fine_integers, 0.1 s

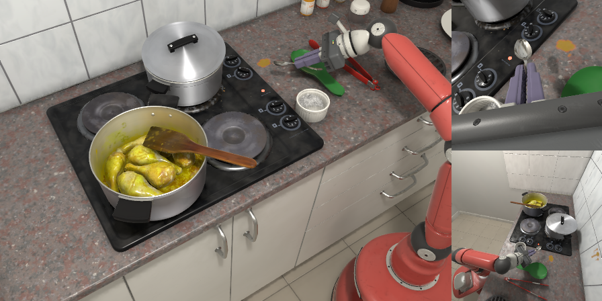R 532 -253 991, 84 6 -53, 7 -100 0, 4. Camera 516 722 1785, 14 -61 -78, -97 -23 0
53166,-25302,99138,-27190,-986,-14998,441

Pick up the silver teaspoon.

50487,-21544,99165,-26413,-3044,-14553,41
